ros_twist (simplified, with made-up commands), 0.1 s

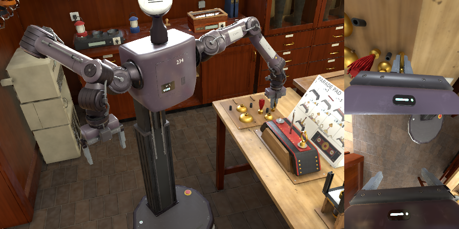R 284 -393 408, 0 0 -100, 0 100 0, 110. L 138 703 37, 0 0 -100, 40 92 0, 9. Base. Camera 1049 -622 1061, -69 45 -57, 59 81 -7

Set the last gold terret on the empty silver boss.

right_twist: {linear: {x: 0.001, y: 0.004, z: 0.001}, angular: {x: 0.00, y: 0.00, z: 0.00}}
right_gripper: {position: 0.110}
left_twist: {linear: {x: 0.001, y: -0.002, z: 0.048}, angular: {x: 0.00, y: 0.00, z: 0.00}}
left_gripper: {position: 0.000}
cmd_vel: {linear: {x: 0.000, y: 0.000}, angular: {z: 0.00}}
